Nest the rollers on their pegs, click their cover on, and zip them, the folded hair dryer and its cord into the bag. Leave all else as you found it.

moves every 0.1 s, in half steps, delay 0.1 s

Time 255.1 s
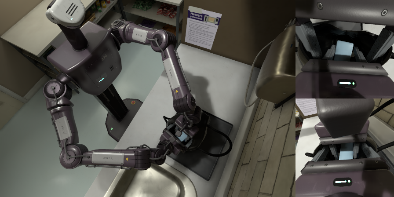C563 R520714306564547560569500427110e398670274 L517726304481596481431501573060e499634387

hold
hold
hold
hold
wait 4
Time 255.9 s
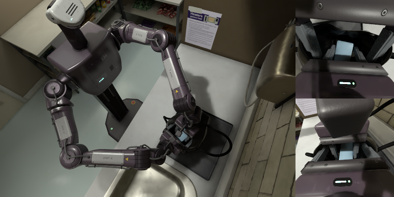C563 R520714306564547560569500427110e398670274 L517726304481596481431501573060e499634387

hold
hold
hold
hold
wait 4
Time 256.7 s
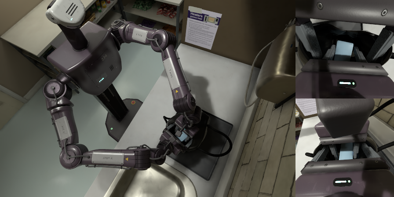C563 R520714306564547560569500427110e398670274 L517726304481596481431501573060e499634387

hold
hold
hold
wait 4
L499494504
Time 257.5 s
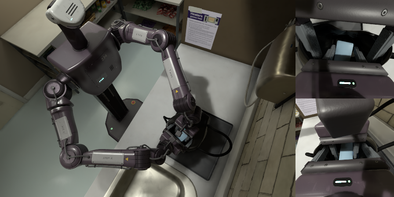C563 R520714306564547560569500427110e398670274 L517726304481596481431501573060e499634387

L502476508
L505456511e498494501
L508446514
L509444516
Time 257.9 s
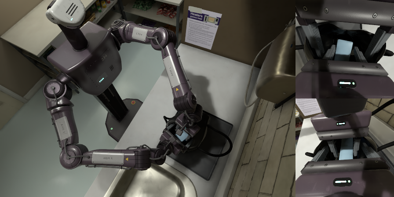C563 R520714306564547560569500427110e398670274 L518722304481596481431501573060e499632388

L513442521499496502500
L517442530495490506500
L528436546488484510500
L537432560485478513506
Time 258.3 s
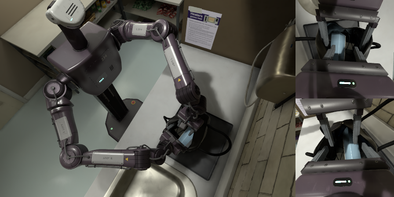C563 R520714306564547560569500427110e398670274 L521709308480596479429501570060e501625394

L542438571484476515500
L540450578484476515500
L535466583479476515500
L533480588473476514500
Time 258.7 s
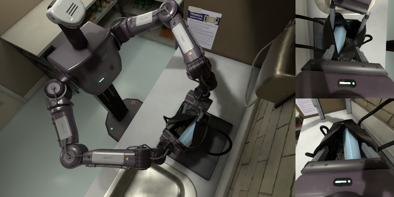C563 R520714306564547560569500427110e398670274 L530696323475590463417501557066e509622418

L532492593472476512500
L532498595475478514500
L529506591473478514500
L528516588470476513500
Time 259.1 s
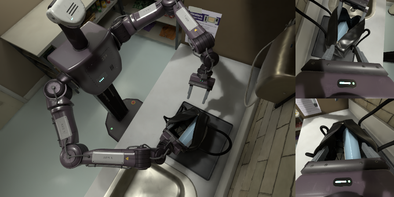C563 R520714306564547560569500427110e398670274 L538694345476576439408501538066e511634456

L526530582469480514500
L523544577466488512500
L518560568464490511500
L515566558461490510500
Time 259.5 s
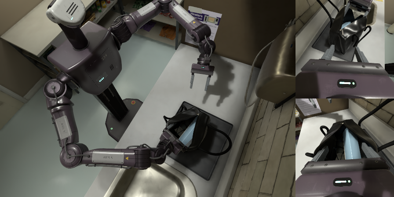C563 R520714306564547560569500427110e398670274 L544700361479559422404500527066e505645473

L512562548465492508500
L510550539473494506500
L504528520484496503500
L498508507
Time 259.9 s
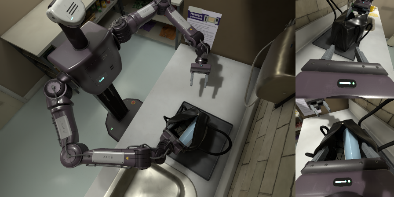C563 R520714306564547560569500427110e399670274 L547715372481535408402500520066e500654480

L496496499500500500500
hold
hold
hold
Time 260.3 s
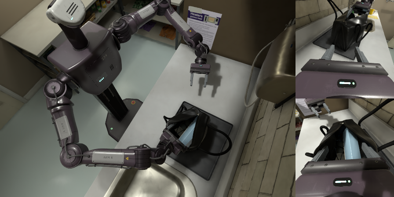C563 R520714306564547560569500427110e399670274 L547715373481534408402500520066e500654480

hold
R498498501
R499498502 L495496497
hold
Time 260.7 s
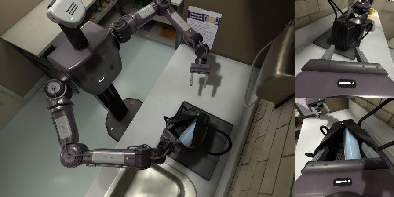C563 R520714306564547560569500427110e399670274 L548715373481534408402500520066e500654480

R496500501
hold
hold
hold
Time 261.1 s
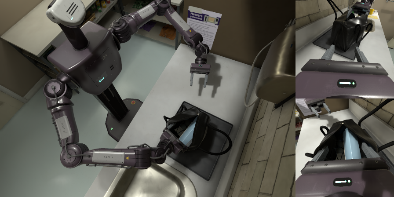C563 R520714307564547560569500427110e399670275 L547715372481534408402500520066e500654480

R496496499499500502490
R495496497497500503490
R495494497497500503490
R494496500495500506500
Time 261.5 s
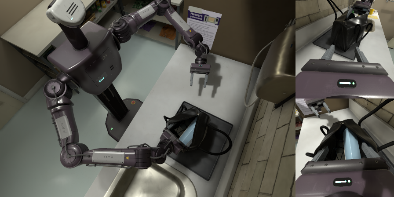C563 R520713306563549560569500427110e399669274 L547715372481534408402500520066e500654480

R494494500495500506500
R493494498495500506490
R493494496497500503490
R490490495497500503490
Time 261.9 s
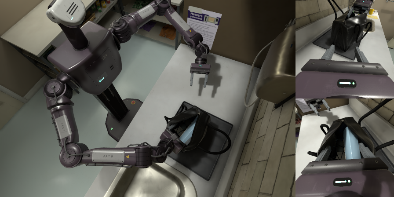C563 R519713306561554558569500427089e400667274 L547715372481534408402500520066e500654480

R481480487499502502490
R472470477501502498490
R467468472
R467468472501500498490
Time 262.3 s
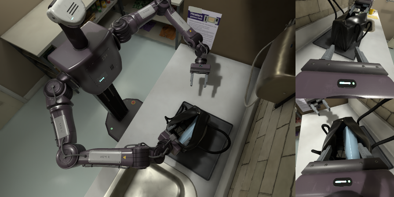C563 R516708302562554557568500427079e395664272 L547715372481534408402500520066e500654480

R469466474503502497490
R472468477503502497490
R481480485502500499490
R491492497500498500460
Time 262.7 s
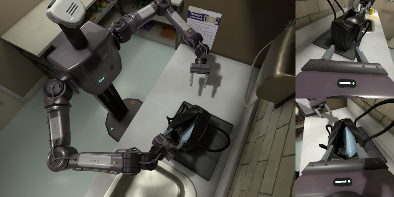C563 R510702297563552557567500426069e389663270 L547715372481534408402500520066e500654480

R498500501500500500460
R498500501500500500460
hold
R496498499500500500466
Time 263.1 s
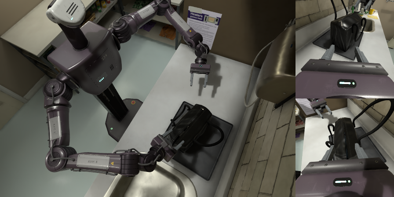C563 R510701297563553557567500426051e389663270 L547715372481534408402500520066e500654480

hold
hold
hold
hold
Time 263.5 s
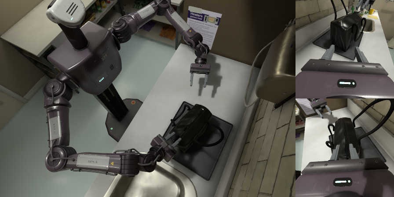C563 R510701297563553557567500426029e389663270 L547715372481534408402500520066e500654480

hold
hold
hold
hold
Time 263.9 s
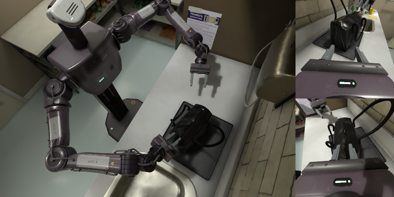C563 R510701297563553557567500426024e389663270 L547715372481534408402500520066e500654480

hold
L495498497 B500500501
L495498491500502500500 B500500504
L495498485500504500500 B500500507
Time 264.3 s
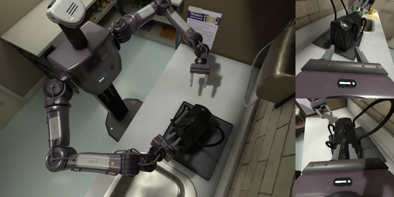C563 R510701297563553558568500426024e389663270 L547715372481534408402500520066e500654480

L494498479500504500500 B500500510
L492498471500506500500 B500499514
L491498467500506500500 B500499517
R496498501 L488498462500508500500 B500499519
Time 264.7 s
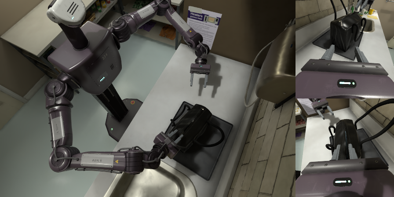C563 R514701302560553560571500429024e395663270 L547715372481534408402500520066e500655480

L488498460500508500500 B500500520
L490498457500508500500e528496461 B500500521
L490498455500508498500 B500499521
L489498455500508498500 B500499522
